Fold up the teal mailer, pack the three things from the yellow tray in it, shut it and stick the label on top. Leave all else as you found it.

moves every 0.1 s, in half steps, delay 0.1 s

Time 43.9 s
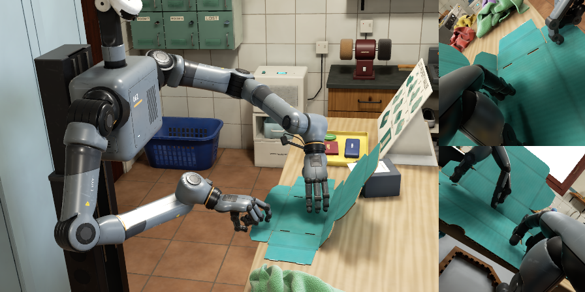C523 R515711599547588494584453474037t517510614i527582615m506544575r487540567e400682551 L555705617500600500504500600086t517504624i528404626m506400624r483400621e509640713

Lt500502499i500497498
Li500496498
Li500496498
Li500496498
L500502500i500496498
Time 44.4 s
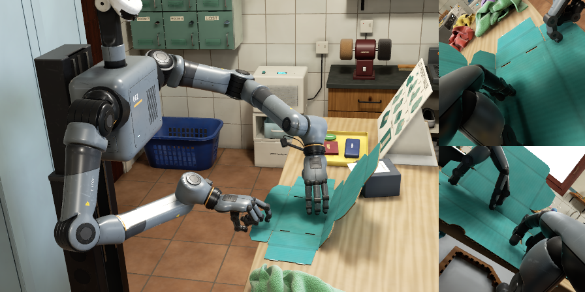C523 R515711599547588494584453474037t517510614i527582615m506544575r487540567e400682551 L555706617500600500504500600086t517505623i528405627m506401624r483400621e509641713

L500508500i500496498
L500512500i500496498
L500514500i500496498
L500514500i501495498
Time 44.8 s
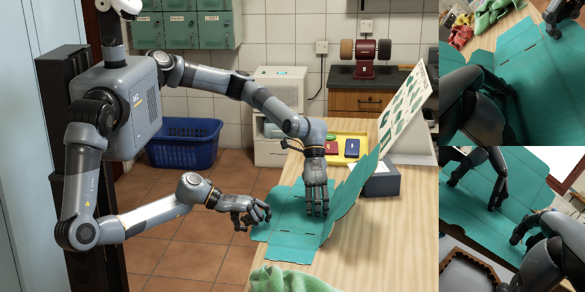C523 R515711599547588494584453474037t517510614i527582615m506544575r487540567e400682551 L556707617500600500504500600086t517505623i528405627m506401624r483400621e509642712

L498518500i501494497
L500524500i501493496
L500528502i501491495
L500530502i501492494
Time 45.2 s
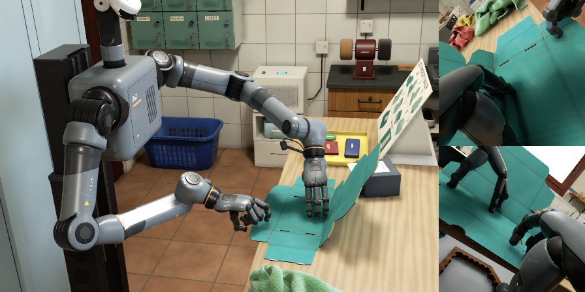C523 R514710599547588494584453474037t517510614i527582615m506544575r487540567e400682551 L555708617501600499504501600087t517507623i528403626m506402624r483400621e508643712

Li501495497m500498501
Lt500498501i500502502m500497502
L499530506t500497501m500496502
Li500504503
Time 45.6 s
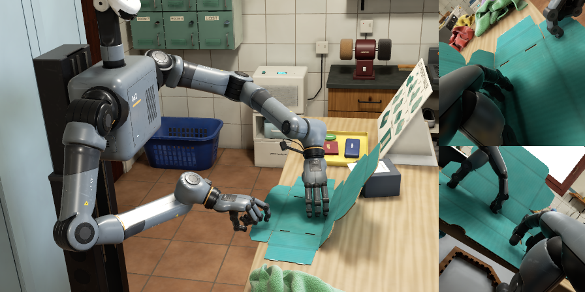C523 R514710599547588494584453474037t517510614i527582615m506544575r487540567e400682551 L555708616501600498504501600091t517508623i529397623m506403624r483401621e509643712

R512502500 L501532506t500497501i500503501m500495502
R530504498e524504499 L501536504
R542504498e535506501 Lt500497501m500495502
R544504495e533506504 L501538504
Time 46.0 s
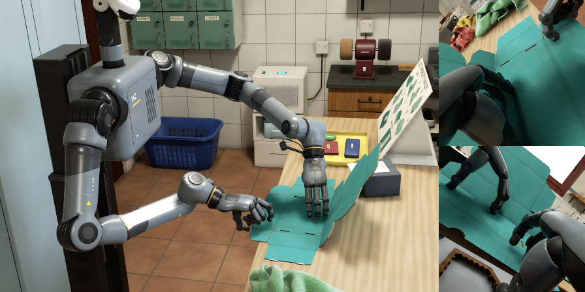C523 R517710599547588494584453474037t517510614i527582615m506544575r487540567e403683552 L555708617502600498504502600088t517507624i528401625m506403624r483401621e508643712

R538496495 Lm500493501
R529486494 Lt499496500
R521474494
R517466495 Lm500492501
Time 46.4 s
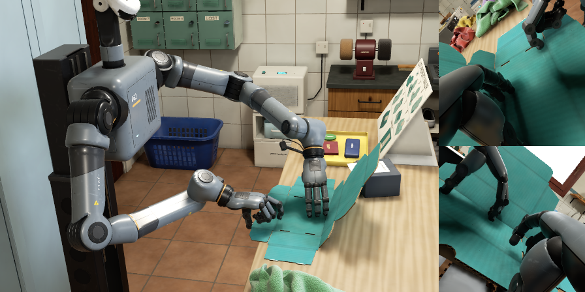C523 R523708599547588494584453474037t517509614i527582615m506544575r487540567e409683552 L555708617502600498504502600088t517507624i528401625m506403624r483401621e508643712

R521458494500498502500
R531454492503498504500t500502500 Lm500492501
R543456489503498505500t500503499 Lt499495501m500492501
R553462487503496505500t501504499e551488488 Lm500492501
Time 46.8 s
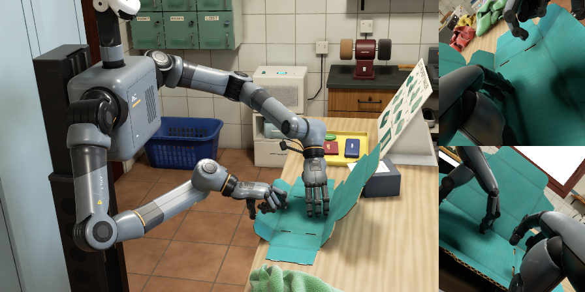C523 R527699598546589495585454475040t516507615i527582615m506544575r487540567e413683551 L556708617502600498504502600088t517506623i528401625m506402625r483401621e508643712

R560476484501494506500t501505499
R564488483502494508500 Lm500492501
R564500483504494507500t502505498
R560512482503494505500 Lm500491501
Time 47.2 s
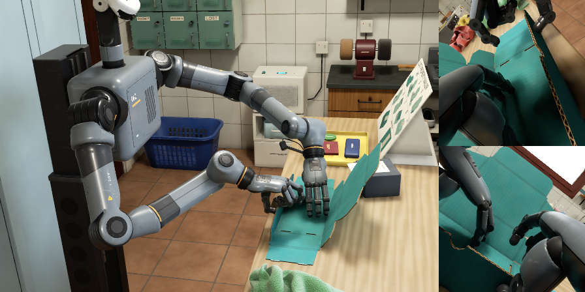C523 R538695595542591498589459478038t516509614i527582615m506544575r487540567e423680549 L556708617502600498503502600088t517506623i528401625m506401625r483401621e508643712

R551522482501496506500
R540526486501498504500 Lm500492500
R529522490500498502500
hold
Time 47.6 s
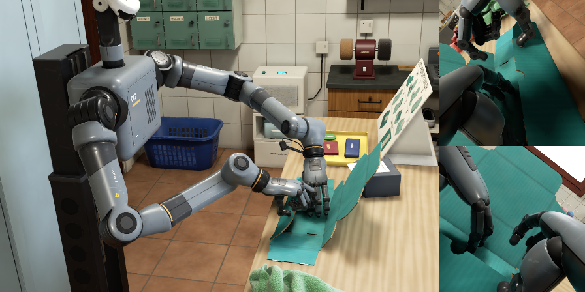C523 R545697593539592500590462481035t518511612i527582615m506544575r487540567e430679549 L556708617502600498503502600088t517505624i528401625m506399625r483401621e508643712

R509512496t500501501 L498540502t499497501
R494502501500502498500e489502496 Lm500496500
R481494506499504496500e479504496 L498542502
R471492508499504496500t499500501e472508502 Lm500496500
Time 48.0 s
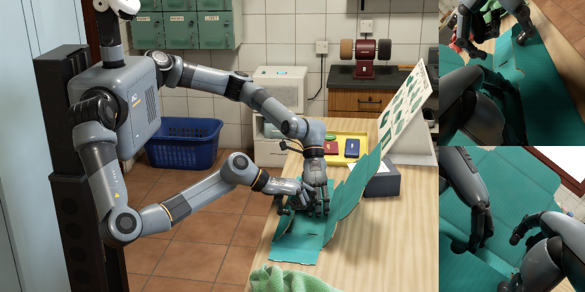C523 R544696593539592500590461480035t518512613i527582615m506544575r487540567e429678549 L556708617502600499503501600089t517505624i528401625m506399624r483401621e509643712

R465496509499506496500t499499501e468508502 Lt499497501m500496501
R465504511499506496500t499499501 L499540504
R465510511499504496500t500499501 Lt499497500m500497501
R465514509499504496500
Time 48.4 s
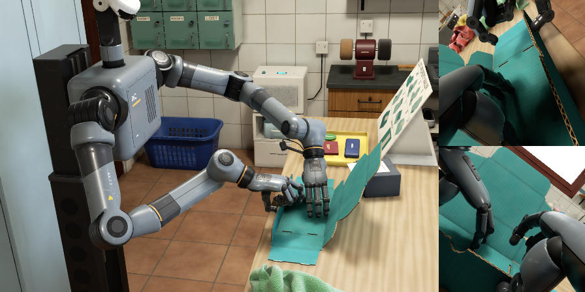C523 R535694596543590498588458477036t517511614i527582615m506544575r487540567e423680549 L556708616502600498503502600089t517505624i528401625m506399624r483401621e508643712

R473516505497504496500 Lt499498501i500501501m500500501
R489510504 Lt500493502i500504501m500503501
R502506502500500502500 Lt500495502i500503501
hold
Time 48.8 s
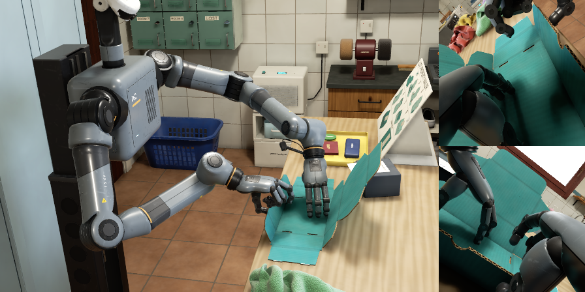C523 R530695597545589496586455476036t517510614i527582615m506544575r487540567e417682550 L556708616502600498503502600089t517507624i528402625m506400624r483401621e508643712

Lt500492502i500503501m500503501
Lt500488502i500505501m500504501
hold
R510508498 Lt500485502i500507501m500505501
R512510498 Lt500486502i500506501
R510508498 Lt500488502i500505500m500504501
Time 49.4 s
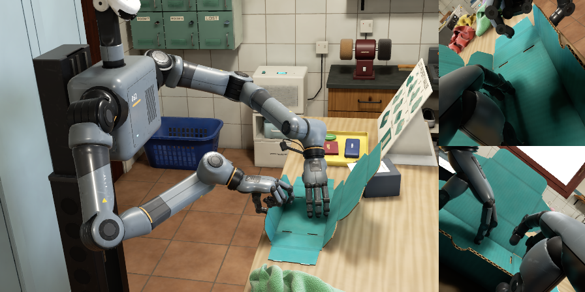C523 R530696597545589496586456476036t517510614i527582615m506544575r487540567e417682550 L556708616502600498504502600089t517507624i528403625m506400624r483401621e509643711

Lt500490502i500504500
Lt500492502i500503500m500503501
Lt500493502i500502501m500502501
R504500497t500497503i500503504 L498534509503500504500t500495501i500500501
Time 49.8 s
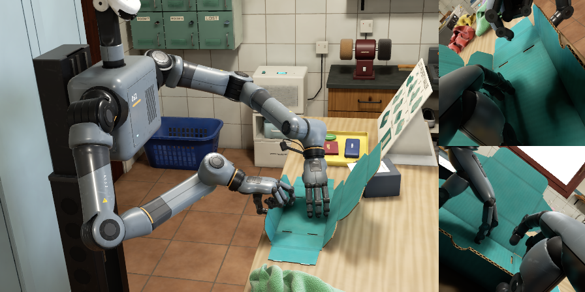C523 R531696597544589496586456476036t517510614i527582615m506544575r487540567e418682551 L556708616502600498504502600089t517507624i528403625m506400624r483401621e509643711

R492484489t500493508i501508510 L496514511503494504500t500497501m500501501
R480468480t500486509i501514509 L494488511505488503500t500492501i500505500m500504501r501508500
R475464475499494506500t500484506i501516505e485476464 L494460511503480504500t502481502i499513501m500509501
R470468473496488511500t500485501i501513500 L492434512500472502500t502468501i499519500m500511500
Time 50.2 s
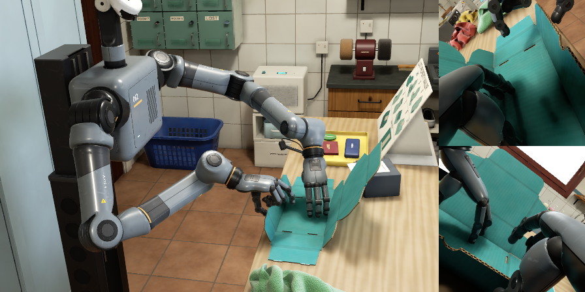C523 R529693594544590496587456476048t517503622i528592624m506544575r487540567e415681549 L555707618500600500499500600085t516503625i528403626m506400624r483402621e508642714

R470478471493482518500i501508499 L490432510500470502500t502466499i499518500m500510500
R474488471494478524500t500495498 L489444508502470502500t499518497i501493499m500501500r500502500
R486494480497486517500 L493470505502482502500t499523497i501492499m500503500r501507500
L498494502500494500500t499519498i500497499m500507500r501512500
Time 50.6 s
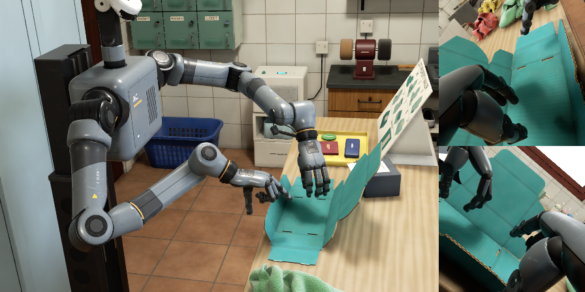C523 R522688588533594498594467489069t517489622i529605624m506544575r487540567e413672538 L553693620499600501477499597042t518475626i526421626m506411625r483409621e508636721

Rt500499500 L500502500t500501498i499507499m500512500r501512500
Lt500493499i499509499m500512500r501512500
Lt500491500i499511500m500511500r500505500
Lt500490500i500505500m500505500r500505500
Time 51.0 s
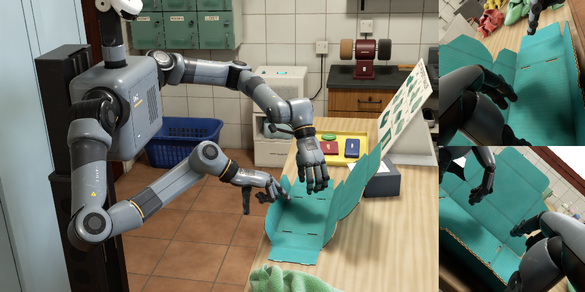C523 R521688587530595498595470491072t517487622i529605624m506544575r487540567e413671537 L553693620499600501474499597056t517493624i527420625m506421625r485422621e507636722

R498500498500498502500 L498500500500498500500t500489500i500505500m500504500r500503500
R484492479495484517500 L484492501502478502500t500491499i500506499m500504499
R465482456491464536500 L466480503502454502500t500500499i500501500m500501500
R460480453491460538500 L462480502502450500500t500498500i500501500
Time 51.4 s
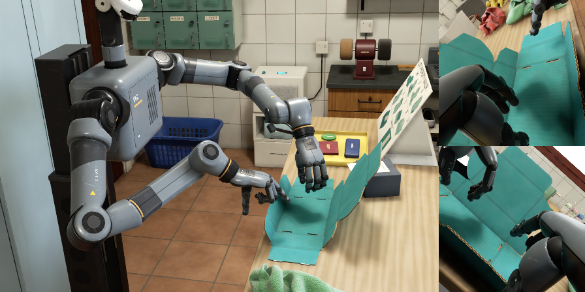C523 R520688586525597498597475496071t517487622i529605624m506544575r487540567e413668534 L552692620498600502468498595036t517481624i526427625m506428625r485427621e507636723

R468484464492468532500 L468490502502458502500t501490498i500504499m500502499
R480490471493474528500 L475496505503466504500t500500501i500500501m500499500
R487490474493474526500 L476498505501468504500t500500501i500499500
R487490474493474526500 L476498505501468504500t499504501
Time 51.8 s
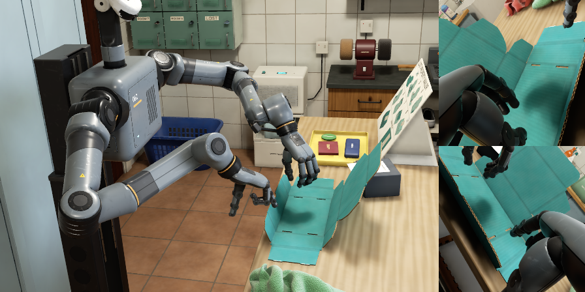C523 R512685577501600495598500522071t517487622i529605624m506544575r487540567e414651523 L544689621497600503439495579028t518475623i526431624m506429624r485427621e505638726

R484492473493476526500 L475496505502468502500
R485494474495476525500 L474496503504470501500
R487494474495476525500 L474496503505470503500
R489494476493476526500 L476496505503468504500
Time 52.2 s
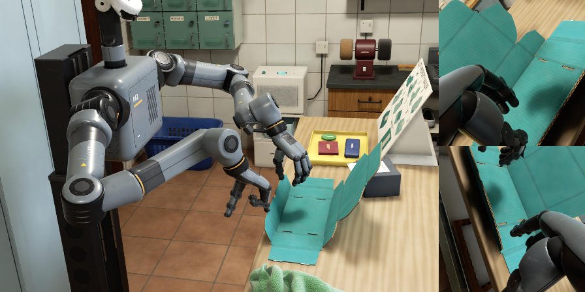C523 R508683571483598487589520540071t517487622i529605624m506544575r487540567e418643520 L539688622494600503421493562034t517479624i526428624m506428625r485427621e504640726

R489496478493476526500 L476498505503468504500
R493496487495484517500 L478506504503472504500e504506487
R497498496499494506500 L480516504502478502500
L490532502502486502500
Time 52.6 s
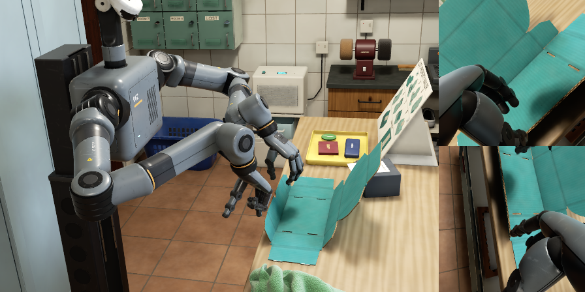C523 R506682566470593479577537552071t517487622i529605624m506544575r487540567e423640520 L534688623491600503409490541034t517479624i526428624m506428625r485427621e505642723

R500500500 L500548498
L508556498500498500500
L514554497
L510534498
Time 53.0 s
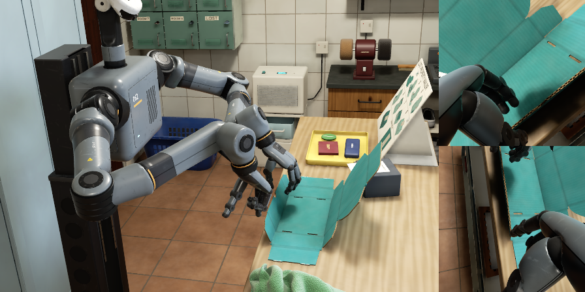C523 R505682565469593479577537553071t517487622i529605624m506544575r487540567e424640520 L533697623490599504407489535034t517479624i526428624m506428625r485427621e504647721

L502512500
hold
hold
L500500500
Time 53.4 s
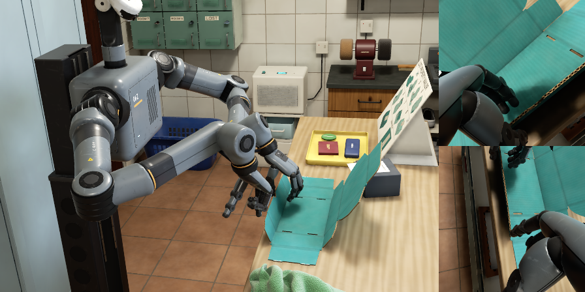C523 R506682565469593479577537552071t517487622i529605624m506544575r487540567e424640520 L535701623490599504407490535034t517479624i526428624m506428625r485427621e503649721

hold
R498500500
R494498501
R494496501
hold
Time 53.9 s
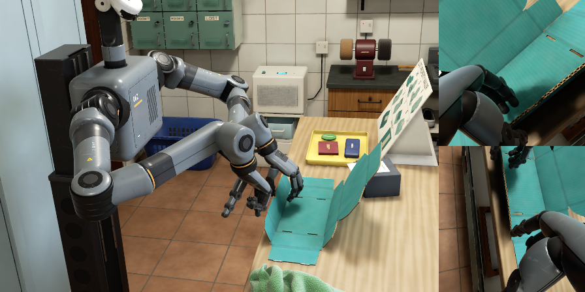C523 R505682566469593479577537552071t517487622i529605624m506544575r487540567e423640520 L535701623490599504407490535034t517479624i526428624m506428625r485427621e503649721

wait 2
Lt500494500i500504500m500505500r500505500
hold
Lt500494500i500504500m500505500r500505500
Lt500495500i500504500m500505500r500505500
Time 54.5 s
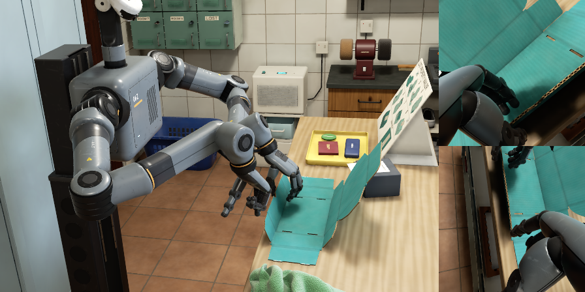C523 R505682566469593479577537552071t517487622i529605624m506544575r487540567e423640520 L535701623490599504407490535028t517475624i526431624m506431625r485431621e503649721

Lt500496500i500504500m500505500r500505500
Lt500496500i500504500m500505500r500505500
Lt500495500i500504500m500505500r500505500
Lt500495500i500504500m500505500r500505500
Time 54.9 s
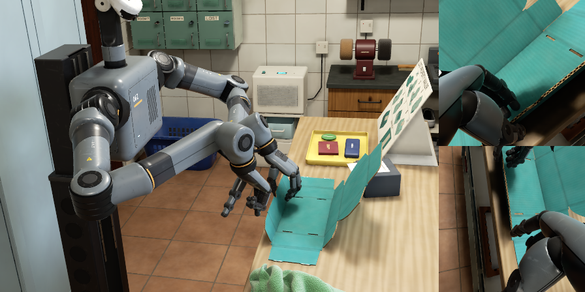C523 R505682566469593479577537552071t517487622i529605624m506544575r487540567e423640520 L535701623490599504407490535017t517470624i525435624m506437625r486437621e503649721

Lt500495500i500504500m500505500r500505500
Lt500495500i500504500m500505500r500505500
Lt500495500i500504500m500505500r500505500
Lt500500499i500504500m500501500r500506500
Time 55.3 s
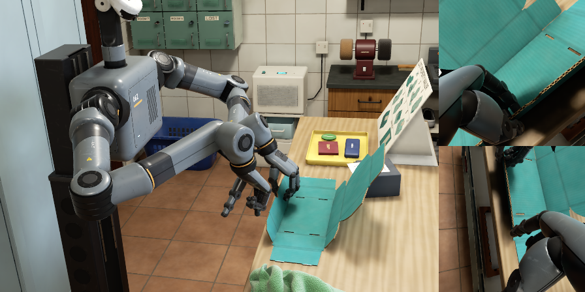C523 R505682566469593479577537552071t517487622i529605624m506544575r487540567e423640520 L535701623490599504407490535007t517465624i525440624m506442625r486442621e503649721

Lt500498499i500501500m500502499
Lt502485495i500506497m500505497
Lt504472489i499513495m500508496r500504498
Lt505465483i499518492m500511495r500504498
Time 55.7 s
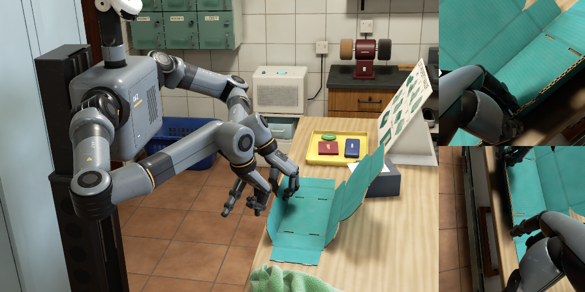C523 R505682566469593479577537552071t517487622i529605624m506544575r487540567e423640520 L535701623491599503407490535003t517463623i524442624m506444625r487447622e503649721

Lt504469484m500511495r500506497
Li499518492
hold
hold
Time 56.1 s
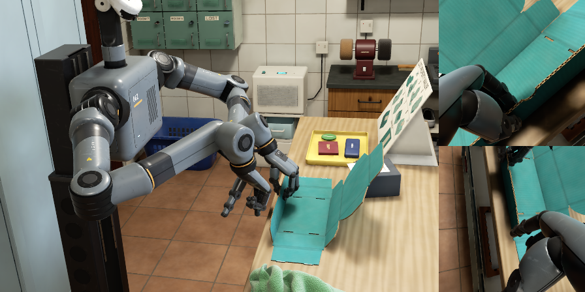C523 R505682566469593479577537552071t517487622i529605624m506544575r487540567e423640520 L535701623491600503407490535000t517458622i524444624m506445624r487448621e503648721

L500504500
L500510500
L498514500
L498518502
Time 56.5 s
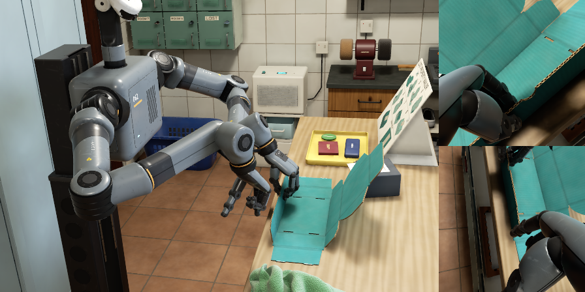C523 R505682566469593479577537552071t517487622i529605624m506544575r487540567e423640520 L535701623491600503407491535000t517459622i524444624m506445624r487448621e503649721

L498520502
hold
hold
L500520502
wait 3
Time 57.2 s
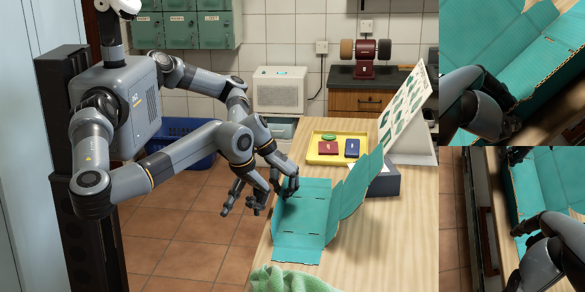C523 R504682566470593479577537552071t517487622i529605624m506544575r487540567e423640520 L535701623492600503407491535000t517459622i524444624m506445624r487448621e503649721

Rm500500504
Rm500505522
Ri500501500m500527543
Rm500552544
Rm500556527
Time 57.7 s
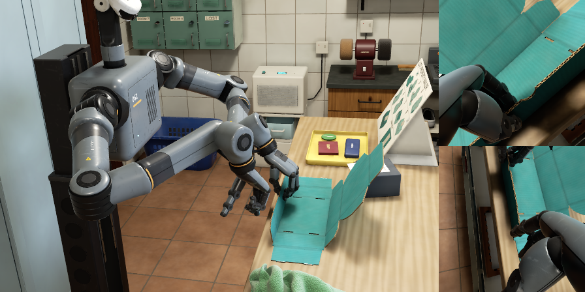C523 R504682566470593479577537552077t517487622i529606623m506556608r487540567e423640520 L535701623492600503407491535000t517459622i524444624m506445624r487448621e503649721

Rm500540508
Rm500519500
hold
R504506501
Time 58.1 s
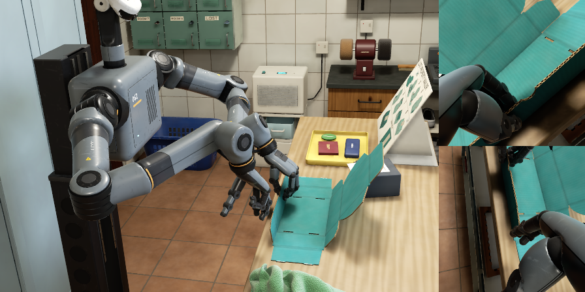C523 R504682566470593479577537552096t517487622i529605624m506606625r487540567e423640520 L535701623492600503407491535000t517459622i524444624m506445624r487448621e503649721

R510528508500498502500 L498522502
R516552517500496502500
R522558520500496500500
R529550513
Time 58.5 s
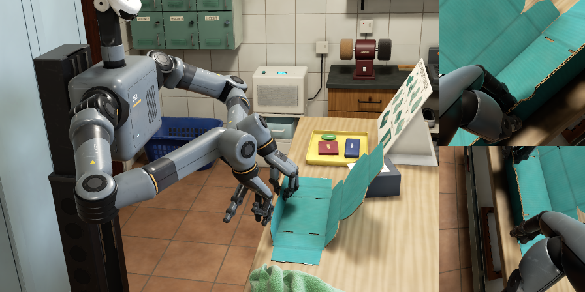C523 R506689569469593479575537554096t517487622i529605624m506607625r487540567e425643521 L535701623492600503407491535000t517459622i524444624m506445624r487448621e503649721

R538528495500498500500
R544516483
R554510483m500505499 L500524500
R560496492m500504499
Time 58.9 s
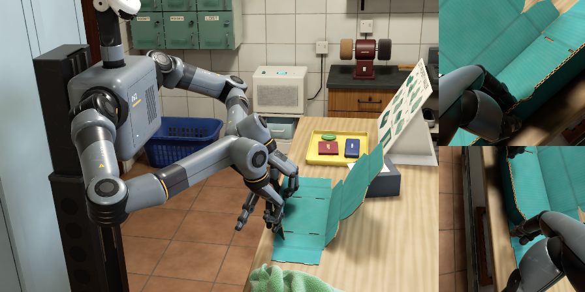C523 R514693567470593479575537555096t517487622i529605624m506605625r487540567e430647524 L535701623492600503407492535000t517459622i524444624m506445624r487448621e503649721

R557492511
R550494527m500503499
R541496541
R528498549m500501499
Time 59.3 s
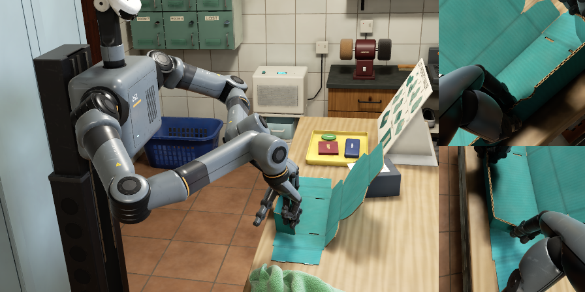C523 R526691571469593478575538555096t517487622i529604624m506608624r487540567e442648528 L535701623492600503407491535000t516459622i524444624m506446624r487448620e503649721

R513502555i500503499m500499500
R499506555i500504499m500498501
R487508549
R481508536i500504498
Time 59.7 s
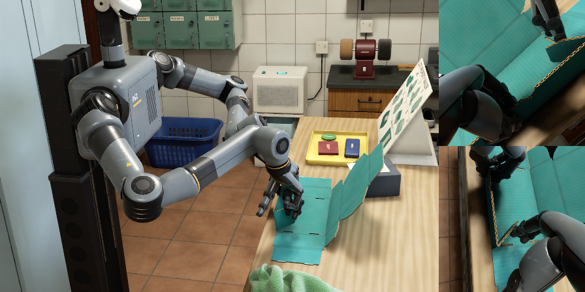C523 R527692583470593478575538554096t517487622i529605624m506608624r487540567e448650533 L535701623492600503407491535000t516459622i524444624m506446624r487448620e503649721

R487506519
R500502502
R518500478
R530496457
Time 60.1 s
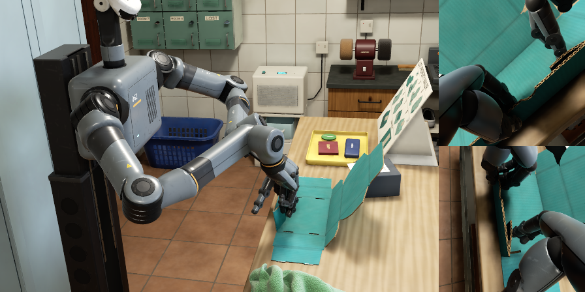C523 R525692586470593478575537555096t517487622i529605624m506607625r487540567e447652533 L535701623492600503407491535000t516459622i524444624m506446624r487449620e503649721

R526496444i501505498
R513498440i500503499
R500500441504504499500i500502499
R495498446508508500500t500503501i500496501m500497500
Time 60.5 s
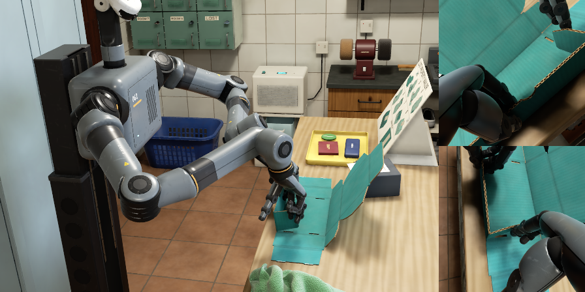C523 R528691574470593478575537555096t517487622i529607623m506607625r487540567e447649532 L535701623492600503407491535000t516459622i524444624m506446624r487449620e503649721

R499498453513516502500t500508502i499490502m500492500
R508498460518524500500t500512502i499485502m500488500
R511498461523528502500t500510501i499487501m500489500
R511498463525530501500t500511500i499490500m500489500
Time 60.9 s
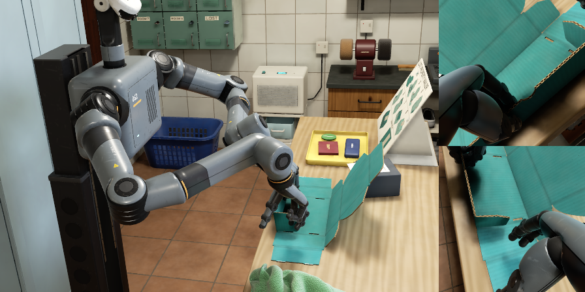C523 R528690565468594494582531547083t517496624i528594625m506598625r487540567e441649528 L535701623492600503407491535000t516459622i524444624m506446624r487449620e503649721

R512498467525530501500t500510500i499491500m500489500
R515500473524530499500t500510500i499491500m500488500
R522502477524528495500t500503500i500500499m500499500
R527508482523528493500t501515499i500495499m500494499r500500498
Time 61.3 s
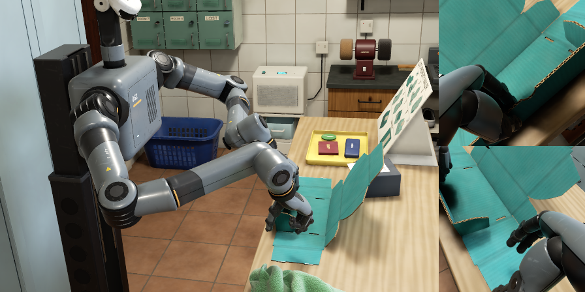C523 R530690560469593519591523533059t517508624i527583625m506584625r487540567e436650527 L535701623492600503407491535000t516459622i524444624m506446624r487449620e503649721

R530510486525528491500t500502500i500498500m500497500r500500499
R530510486525528491500t500503500i500497500r500500501
R528510486523528491500m500499500r500500501
R528510486523528491500
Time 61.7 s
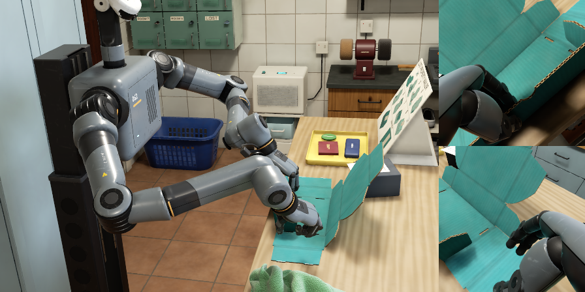C523 R537691557481589541598513516052t517513624i527581625m506581625r487540567e433654528 L535701623492600503407491535000t516459622i524444624m506446624r487449620e503649721

R526512487525528491500
R526514487525528491500
R526514489522528489500
R526514487522528489500
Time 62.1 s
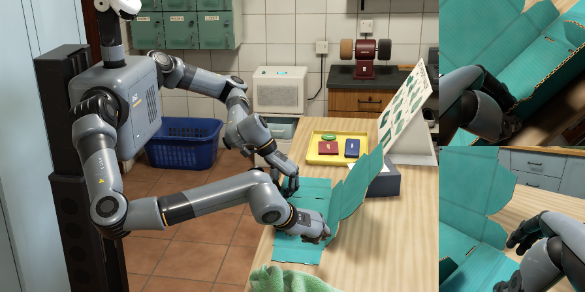C523 R543692556498581559600505497052t517513624i527581625m506581625r487540567e430659530 L535701623492600503407491535000t516459622i524444624m506446624r487449620e503649721

R524516487525528491500e484522511
R524514487525528491500
R522516489525528491500
R522518489523528491500
